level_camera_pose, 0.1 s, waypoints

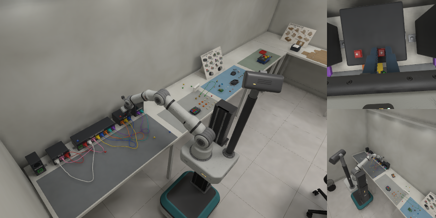R -280 1313 1408, -29 91 31, 72 0 69, 14. Base. Camera 1419, 4 66 75, 100 -6 0
R430828602471591531572500569014 B500500500

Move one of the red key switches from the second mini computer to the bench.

R436824596470590530571500570009
